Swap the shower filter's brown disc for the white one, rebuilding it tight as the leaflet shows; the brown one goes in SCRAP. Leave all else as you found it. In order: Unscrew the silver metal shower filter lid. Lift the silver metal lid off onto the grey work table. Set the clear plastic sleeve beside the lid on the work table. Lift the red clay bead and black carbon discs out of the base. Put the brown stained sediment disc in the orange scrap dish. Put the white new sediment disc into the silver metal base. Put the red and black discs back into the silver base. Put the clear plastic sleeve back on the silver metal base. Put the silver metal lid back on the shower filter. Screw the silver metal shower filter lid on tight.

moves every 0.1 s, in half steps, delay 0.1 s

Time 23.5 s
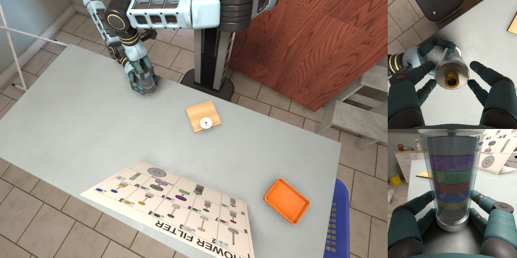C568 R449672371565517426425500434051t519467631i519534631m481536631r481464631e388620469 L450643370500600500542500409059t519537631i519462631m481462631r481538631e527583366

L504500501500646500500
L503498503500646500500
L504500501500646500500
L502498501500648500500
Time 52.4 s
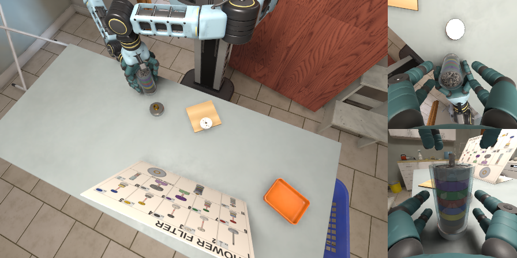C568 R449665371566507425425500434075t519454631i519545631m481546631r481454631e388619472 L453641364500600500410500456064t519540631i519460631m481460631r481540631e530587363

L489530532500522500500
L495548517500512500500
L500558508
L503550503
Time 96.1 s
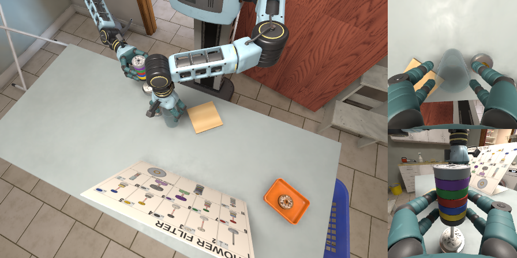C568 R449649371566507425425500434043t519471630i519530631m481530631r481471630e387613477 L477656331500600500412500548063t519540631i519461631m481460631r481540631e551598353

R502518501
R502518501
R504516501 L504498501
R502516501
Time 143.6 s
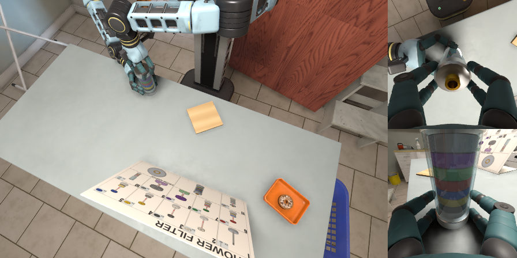C568 R449673371565517426425499434053t519466631i519535631m481536631r481465631e388620470 L450645370500600500570500429046t519532631i519469632m481469632r481531632e526585365

L504498501500572500500
L504498501500572500500
L504498501500572500500
L504498501500572500500
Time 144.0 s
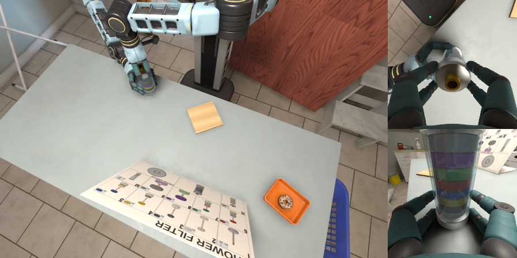C568 R449673371565517426425499434053t519466631i519535631m481536631r481465631e388620470 L450646370500600500537500407045t519530631i519469631m481470631r481531631e527586365

L502498501500572500500
L502498501500572500500
L501498502498572499500
L503498503498572499500
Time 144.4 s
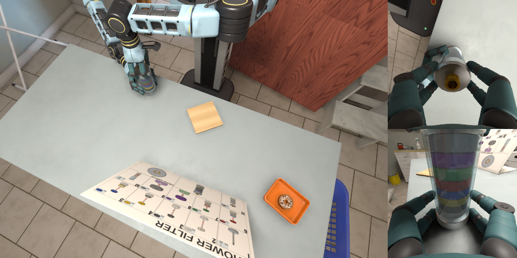C568 R449673371565517426425499434053t519466631i519535631m481536631r481465631e388620470 L450646370500600500499500400045t519530631i519469631m481470631r481530631e527587364

L503498503500572500500
L504498501500572500500
L504498501500570500500
L504498501500570500500
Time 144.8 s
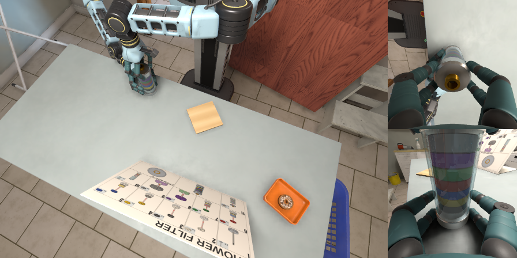C568 R449673371565517426425499434053t519466631i519535631m481536631r481465631e388620470 L450646370500600500461500408045t519530631i519469631m481470631r481530631e526588364

L502498501500572500500
L502498501500572500500
L502498501500572500500
L504498501499572502500
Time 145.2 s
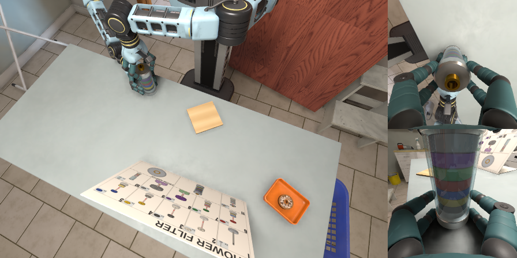C568 R449673371565517426425499434053t519466631i519535631m481536631r481465631e388620470 L450646370500600500429500430045t519530631i519469631m481470631r481530631e526589364

L504498501499572502500
L504496501499572502500
L501496502498572499500
L501498502498572499500
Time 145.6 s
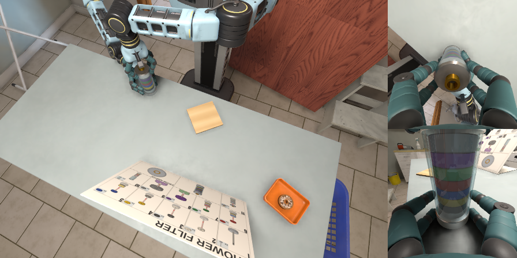C568 R449673371565517426425499434053t519466631i519535631m481536631r481465631e388620470 L450646370500600500407500463045t519530631i519469631m481470631r481530631e527590363

L501498502500572500500
L504498501500572500500
L504498501500572500500
L504496501499572502500i501523493m501523493r501478493
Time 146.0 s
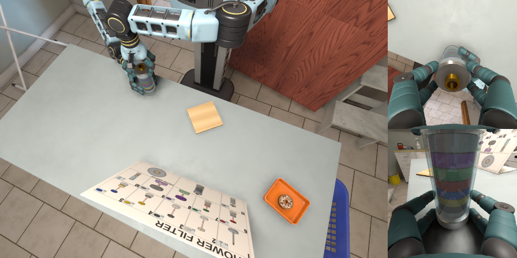C568 R449673371565517426425499434053t519466631i519535631m481536631r481465631e388620470 L450646370500600500400500501045t519530631i519469631m481470631r481530631e526591364

L502496501499572502500
L502496501499572502500i501523493m501523493r501478493
L502496501500572500500i501523493m501523493r501478493
L501496502500572500500i501523493m501523493r501478493
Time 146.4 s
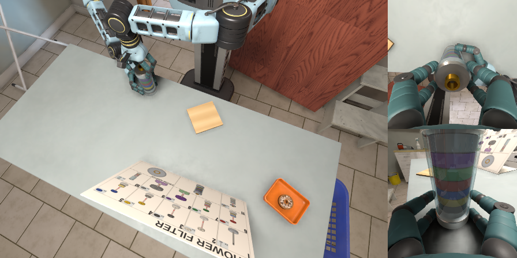C568 R449673371565517426425499434053t519466631i519535631m481536631r481465631e388620470 L450646370500600500408500539045t519530631i519469631m481470631r481530631e527592363

L503496503500572500500i501523493m501523493r501478493
L503496503499572502500t499485497i501523493m501523493r501478494
L504496501499572502500i501523493m501523493r501478494
L502496501500572500500i501523493m501523493r501478494
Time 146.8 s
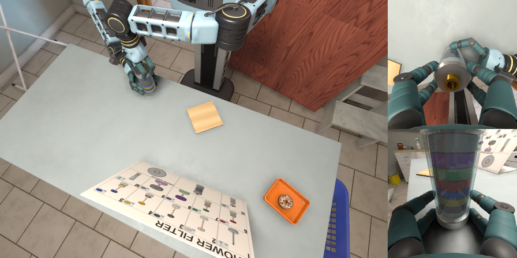C568 R449673371565517426425499434053t519466631i519535631m481536631r481465631e388620470 L450646370500600500430500572045t519530631i519469631m481470631r481530631e526593363

L502496501500572500500i502523493m502523493r502478493
L501496502500572500500i502523493m502523493r502478493
R504498501500500500500 L504498501500492500500i502523493m502522493r502478493
R504498501 Li502523493m502522493r502478493
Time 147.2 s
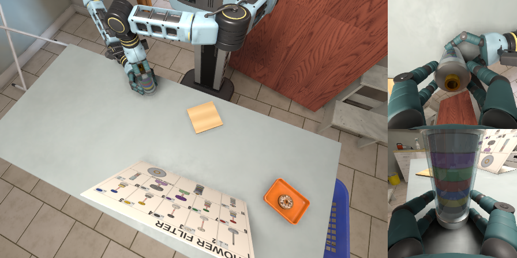C568 R449673371565517426425499434053t519466631i519535631m481536631r481464631e388620470 L450646370500600500462500593045t519530631i519469631m481470631r481530631e526593363

L504498501i502523493m502522493r502478493
Li502523493m502523493r502478494
Li502523493m502523493r502478494
Rt500517497i501471492m501471492r501529491 L503498503500500500500t499482495i502527491m502528491r502473491
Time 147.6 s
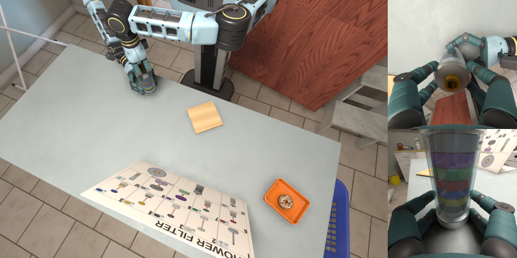C568 R449673371565517426425500434053t519466631i519535631m481536631r481465631e388620470 L450646370500600500451501587045t519530631i519470631m481469631r481530631e526593363

Rt500527493i501458484m501458484r501542483 L503498503500512500500t499473491i502540482m502540482r502461483
R502498501499498502500t500528492i501457483m501456483r501543482 L503498503500526500500t499472490i501541481m501541481r502460482
Rm501456482r501543481 L501498502500538500500i502542480m502542480r502459481
R502498501500496500500i501457482m501456482r501543481 L502498501500542500500i502541480m502541480r502460481
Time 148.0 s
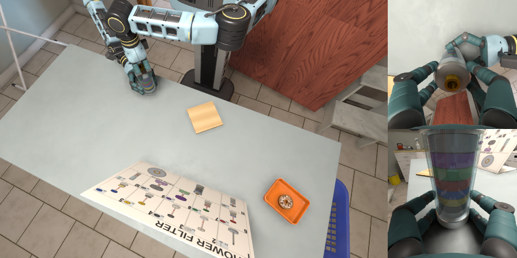C568 R449673371565518426425499434052t519467631i519535631m481536631r481465631e388620470 L450646370500600499455501589043t519530631i519470631m481470631r481529631e526593363

L502498501500544500500i502541480m502542480r502460481
L504498501502546501500i502541480m502541480r502460481
L503498503502546501500i502541481m502541481r502460482
L503498503500546500500i502541481m502541481r502460482
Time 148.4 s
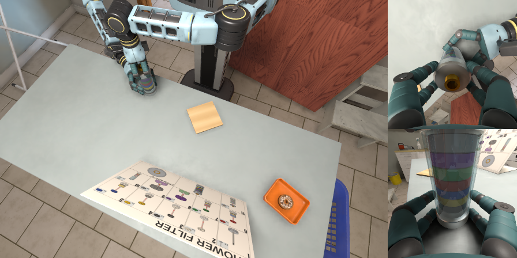C568 R449673371566518427426500433052t519467630i519535631m481535630r481465631e388619469 L450646370501600500480501598043t519530630i519470631m481470631r481529631e526594363

L503498503500546500500i502541481m502541481r502460482
L503498503500548500500i502541480m502541480r502460481
L504498501500548500500i502541480m502541480r502460481
L504498501500546500500i502541480m502541480r502460481
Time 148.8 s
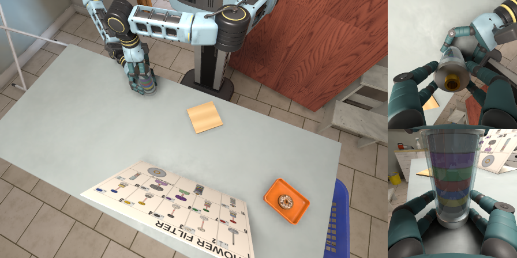C568 R449673371565518427425499433052t519467631i519535631m481535630r481465631e388619469 L450646370501600499500501600043t519529630i519470631m481470631r481529631e526594363

L504498501500536500500i502541481m502541481r502460481
Li502541481m502541481r502460481
Ri501457483m501457483r501544481 Li502541481m502541481r502460481
Li502542480m502541481r502460481
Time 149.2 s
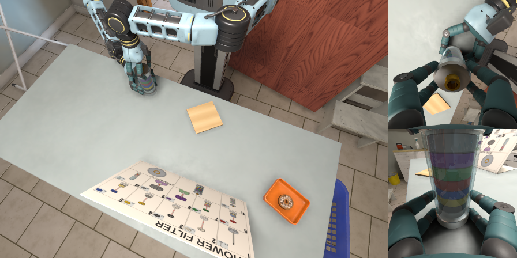C568 R449673371565518426425499434052t519466631i519535630m481535630r481465631e388620470 L450646370500600499518501598043t520529630i519470631m481471631r481529631e526594363

Li502542480m502540481r502460481
Li502541480m502540481r502460481
Li502541480m502540481r502460481
Li502541480m502540481r502460481
L503496503i502541480m502540481r502460481
R506498502 L503496505i502541481m502540481r502460481
Li502541481m502540481r502460481
Li502542480m502540481r502460481
Li502542480m502540481r502460481
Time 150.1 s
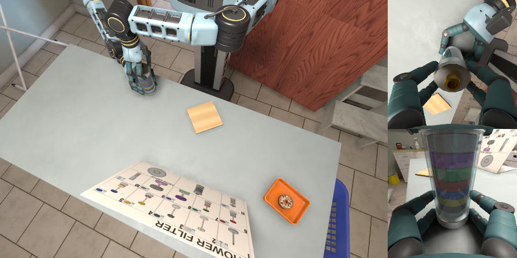C568 R449673371564518426425499434052t519466631i519535630m481535630r481465631e388620470 L450646370500600499519501598043t520529630i519470631m481471631r481529631e526594363

Li502542480m502540481r502460481
R506498502 Li502542480m502540481r502460481
Li502542480m502540481r503460481
Rt500515497i501477495m501477495r501524494 Lt499486496i501523493m501522493r501478493
Rt500499500i500499500m500501500r500500499 Lt500499500i500499500m500499500r500499500
Rt500498500i500502500m500502500r500498500 Lt500502500i500498500m500498500r500502500
Rt500496500i500504500m500504500r500496500 Lt500504500i500496500m500496500r500504500
Rt500490500i500510500m500510500r500491500 Lt499511500i500491500m500491500r500510500
